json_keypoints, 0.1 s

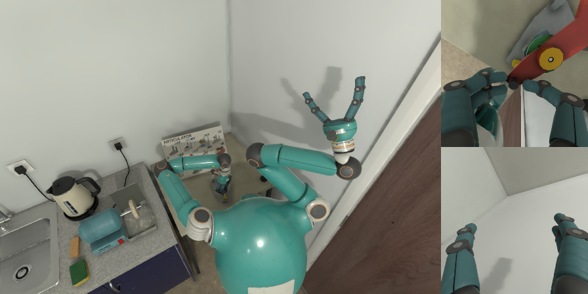R 129 -207 1682, 63 14 77, -56 -61 57, 126, tips 0 -75 146, 12 74 147, -12 74 147. L 329 98 963, -7 4 -100, 77 -63 -8, 24, tips 0 22 129, 12 -20 131, -12 -20 131. Base. Camera -383 168 2045, 69 -6 -72, -14 -99 -5
{"right": {"points": [54.3, -223.5, 1589.4, 170.3, -162.7, 1640.3, 88.6, -251.3, 1722.8], "thumb": [0.0, -74.9, 145.6], "index": [11.5, 73.7, 146.7], "middle": [-11.5, 73.7, 146.7]}, "left": {"points": [336.5, 92.9, 1082.4, 345.7, 84.0, 961.0, 311.5, 111.8, 964.5], "thumb": [0.0, 21.5, 129.3], "index": [11.5, -20.0, 131.0], "middle": [-11.5, -19.6, 130.7]}, "base": [0.0, 0.0, 0.000]}

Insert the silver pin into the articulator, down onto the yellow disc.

{"right": {"points": [54.1, -223.7, 1589.5, 170.1, -163.0, 1640.3, 88.3, -251.5, 1722.8], "index": [11.5, 73.6, 146.8], "middle": [-11.5, 73.6, 146.8]}, "left": {"points": [335.7, 92.3, 1085.4, 345.9, 84.0, 964.1, 311.5, 111.9, 967.4], "thumb": [0.0, 21.4, 129.4], "index": [11.5, -20.2, 130.9], "middle": [-11.5, -19.8, 130.6]}}
